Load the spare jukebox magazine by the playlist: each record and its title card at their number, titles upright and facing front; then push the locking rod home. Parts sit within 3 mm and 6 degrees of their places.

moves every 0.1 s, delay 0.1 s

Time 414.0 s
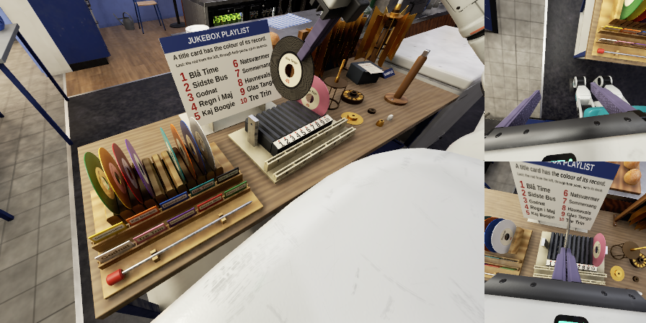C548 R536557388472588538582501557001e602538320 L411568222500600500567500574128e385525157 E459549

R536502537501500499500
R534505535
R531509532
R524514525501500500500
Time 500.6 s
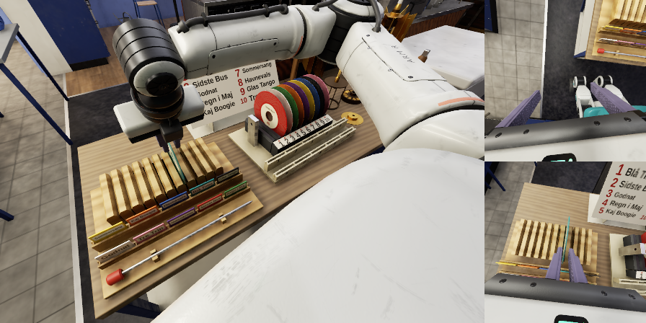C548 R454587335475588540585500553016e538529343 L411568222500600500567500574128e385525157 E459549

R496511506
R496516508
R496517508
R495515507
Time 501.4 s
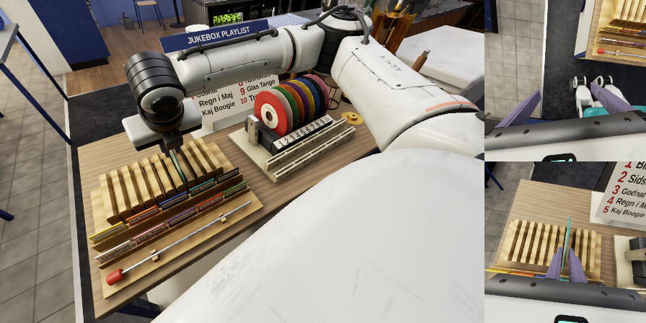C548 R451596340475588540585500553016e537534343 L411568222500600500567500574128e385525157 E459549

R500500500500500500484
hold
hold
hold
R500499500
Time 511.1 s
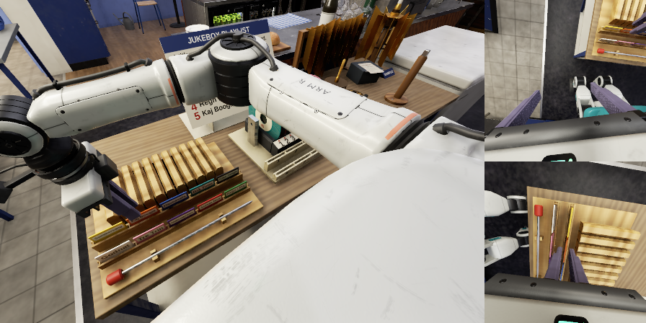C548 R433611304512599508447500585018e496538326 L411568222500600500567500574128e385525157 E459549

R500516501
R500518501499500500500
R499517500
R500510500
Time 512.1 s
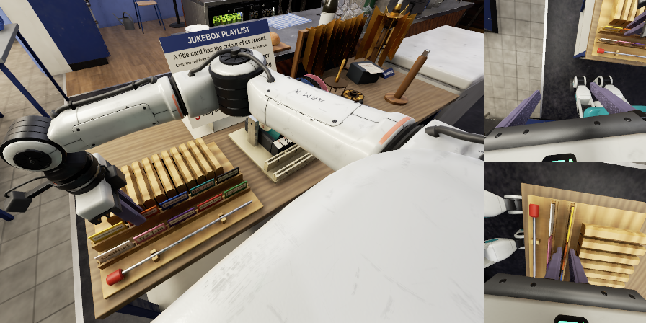C548 R433619304512599507447501585018e496543325 L411568222500600500567500574128e385525157 E459549

hold
hold
R500498500e500495500
R500491500
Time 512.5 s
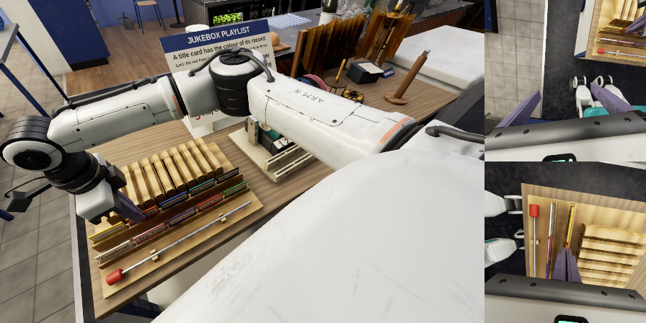C548 R433619304512599507447501585002e496543325 L411568222500600500567500574128e385525157 E459549

R500482500
R503474502
R507471505
R520480513500500499500
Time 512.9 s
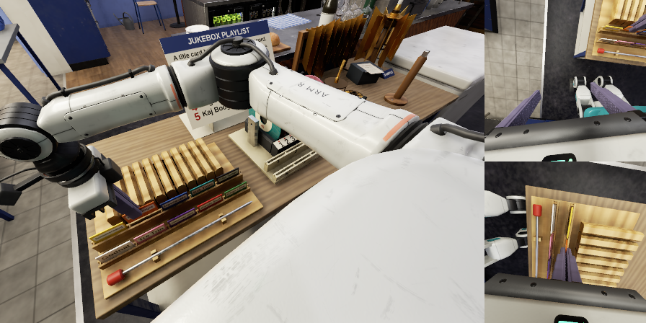C548 R434612305511599507447500585002e496539326 L411568222500600500567500574128e385526157 E459549

R533490521
R540496526e540495524
R543498527500499499500e543495522
R544500527500499499500e544498519
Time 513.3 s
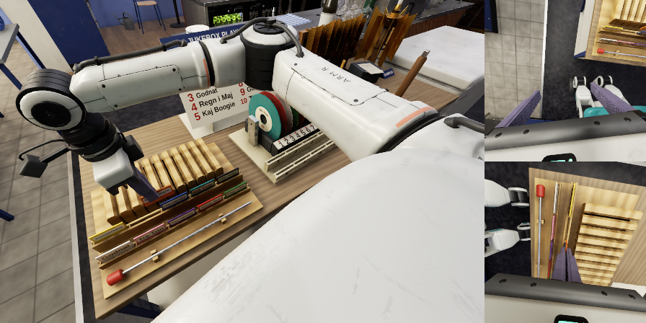C548 R446606313511599507447500585002e509535335 L411568222500600500567500574128e385526157 E459549

R544500528e546497516
R544499528
R544499528
R544499528500499499500
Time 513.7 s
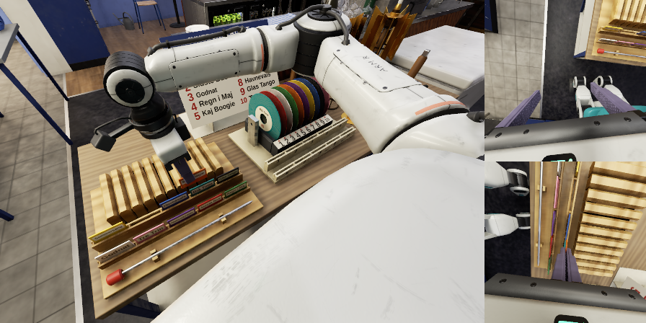C548 R466606326511599507446500584002e530534342 L411568222500600500567500574128e385525157 E459549

R544499527
R544499527
R544499528
R544499528e547498492
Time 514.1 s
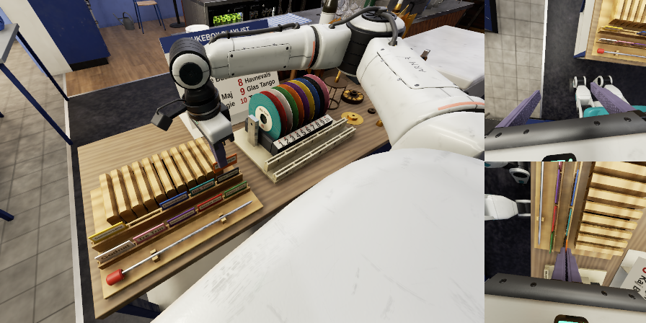C548 R483605336511599507445500584002e552535344 L411568222500600500567500574128e385525157 E459549

R544500528500499499500 Le500500499
R544499528
R544499528
R544500527
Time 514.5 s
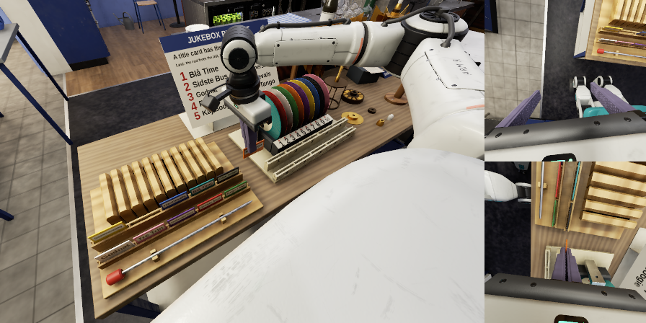C548 R505605351512599507444501583002e572535339 L411567223500600500567500574128e385525157 E459549

R544499528501500500500
R544499528
R544499528
R543499528500499499500
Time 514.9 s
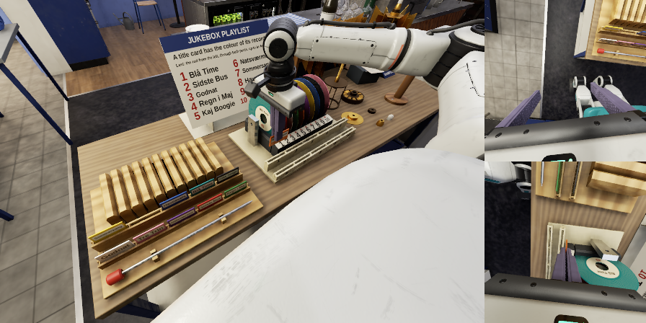C548 R525604363511599507444500583002e588538332 L411568222500600500567500574128e385525157 E459549

R543499528
R544499528
R544499528
R544499528501499500500
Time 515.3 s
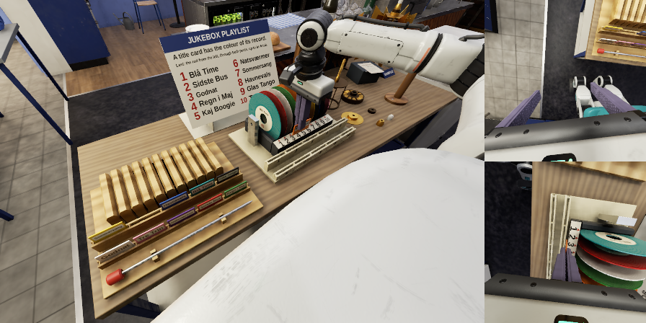C548 R544604376511599507444501583002e596539325 L411568222500600500567500574128e385525157 E459549

R544499528
R544499528
R543499528
R543499528
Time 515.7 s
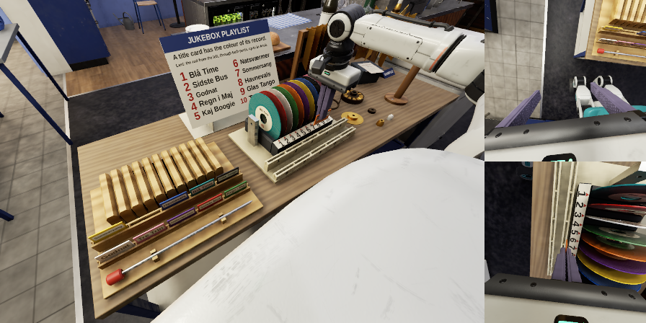C548 R564604388511599507443500582002e600540322 L411568222500600500567500574128e385525157 E459549

R542500527501499499500
R537503524
R530507520
R519514513
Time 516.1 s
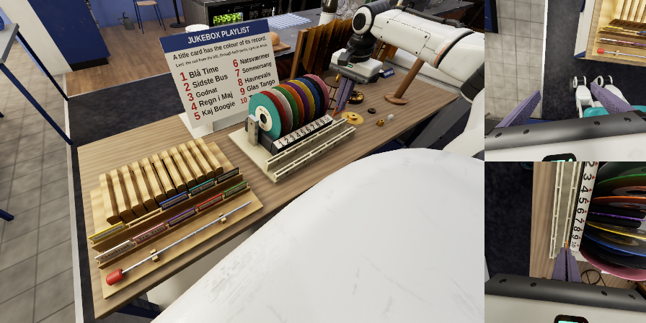C548 R583604400511599507442501582002e598540324 L411568222500600500567500574128e385525157 E459549

R508521507
R502522503
R500518501
R499510500
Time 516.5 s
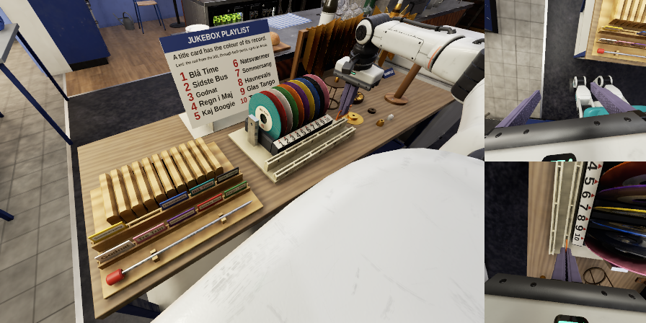C548 R588612404512599508442501582002e596541325 L411568222500600500567500574128e385525157 E459549

hold
hold
hold
R500504499
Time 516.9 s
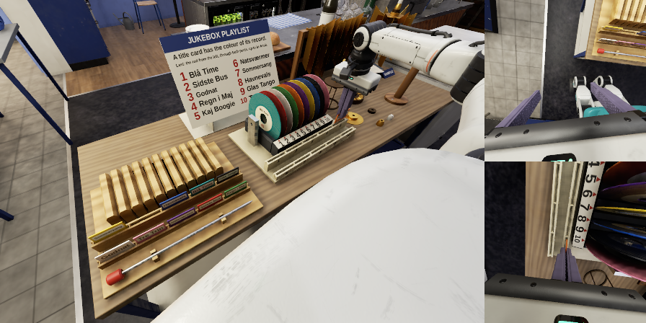C548 R588615404512599508442500582002e596541325 L411568222500600500567500574128e385525157 E459549

R500507499499500501500
R500507499
R500506500
R500506500
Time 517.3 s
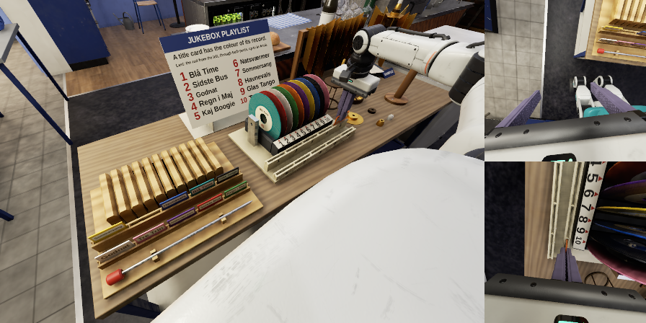C548 R588617403511599507442500582002e596541326 L411568222500600500567500574128e385525157 E459549

R500506500
hold
R500501500
hold
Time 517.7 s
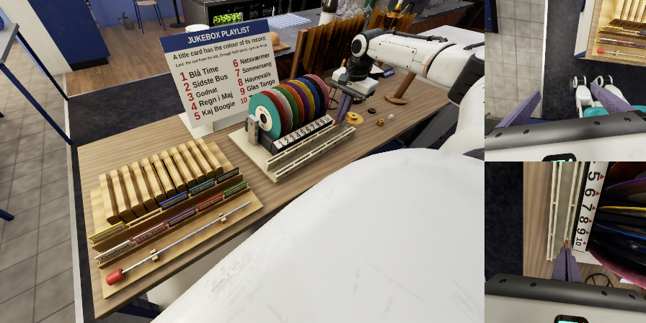C548 R588619403511599507442500582002e596542326 L411568222500600500567500574128e385525157 E459549

hold
R500500500500500500511
hold
hold
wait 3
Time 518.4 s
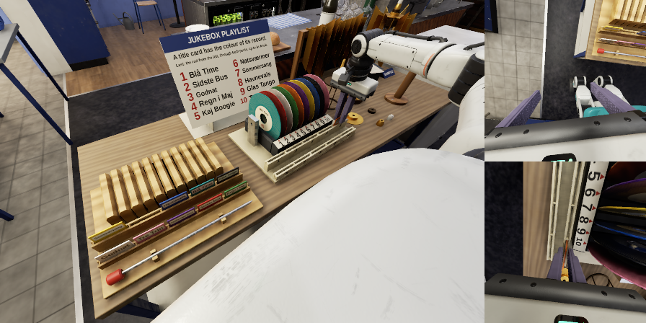C548 R588619403511599507442500582013e596542326 L411568222500600500567500574128e385525157 E459549

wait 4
R500495500
R500487500
R498478499500500500505
R495472496
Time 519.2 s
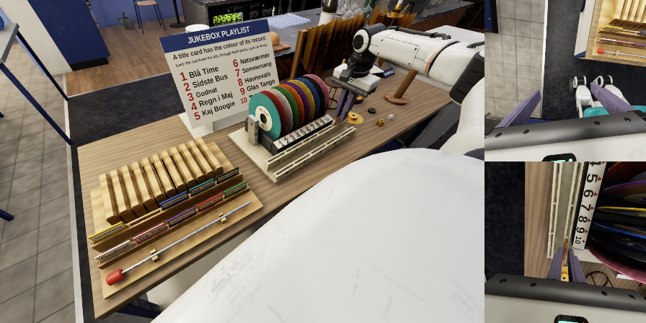C548 R588615403511599507442500582013e596541325 L411568222500600500567500574128e385525157 E459549

R487474489499500501500
R474484479499501501500
R465493473499501501500
R461498469
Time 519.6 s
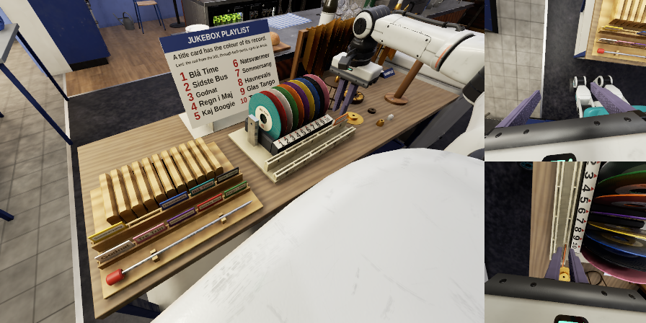C548 R579606397510599507443500582018e599540323 L411568222500600500567500574128e385525157 E459549

R459500468498501502500
R458499468
R459499468498501502500
R459500467
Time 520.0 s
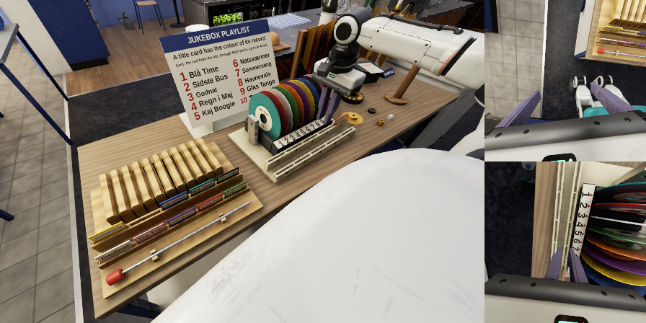C548 R564605385508599506443500582018e602540320 L411568222500600500567500574128e385525157 E459549

R459500467498501502500
R458499468
R458499468498500502500
R459499468498500502500
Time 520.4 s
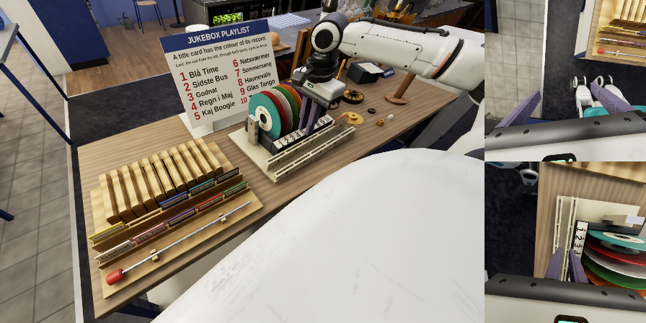C548 R543604368506600505444500583018e601540321 L411568222500600500567500574128e385525157 E459549

R459499468498501502500
R459499468498501502500e483497515 Le500501500
R459499468
R459498469499501502500
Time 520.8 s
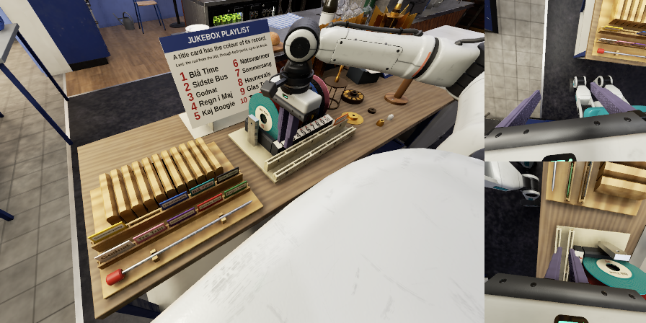C548 R527604356504600503445500584018e594540327 L411568222500600500567500574128e385525157 E459549

R460499468498501502500
R459498469498500502500
R459498469499500502500
R459499468499501502500
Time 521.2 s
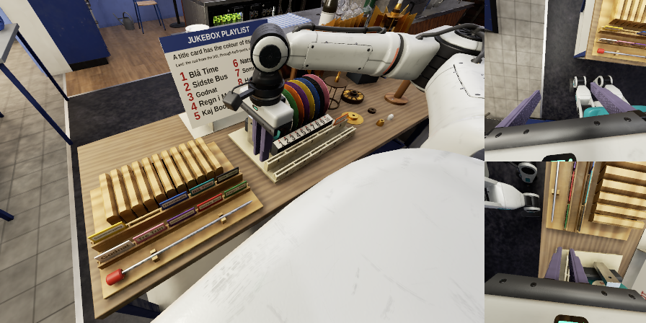C548 R509603342502600501446500584018e582539335 L411567222500600500567500574128e385525157 E459549

R465503473e468496513
R475509480499500501500e476499509
R485515488499500501500
R492522494
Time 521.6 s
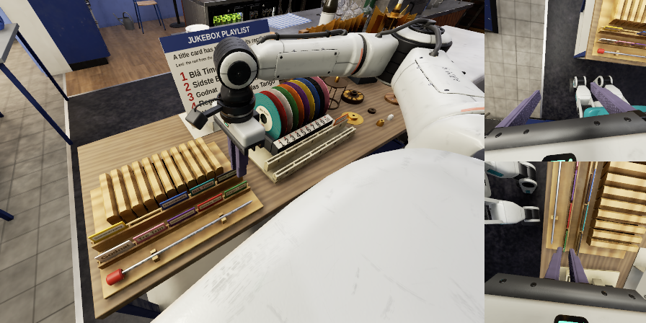C548 R494606329501600501447500585018e568539341 L411568222500600500567500574128e385525157 E459549

R497524498
R499521500
R500514500
R500506500
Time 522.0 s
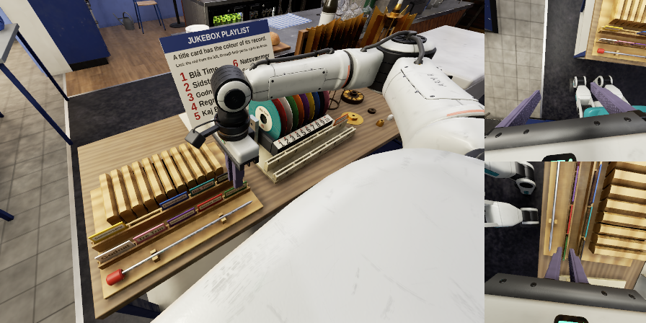C548 R492615328501600500447500585018e566543341 L411568222500600500567500574128e385525157 E459549

hold
hold
R500508500
R500516500
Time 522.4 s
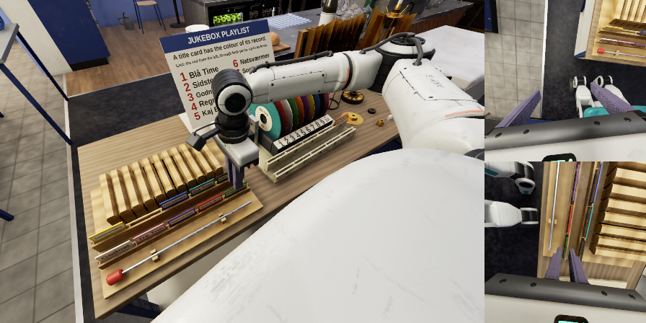C548 R492616328500600500447500585018e566543341 L411568222500600500567500574128e385525157 E459549

R500518500
R500516500
R500510500
hold
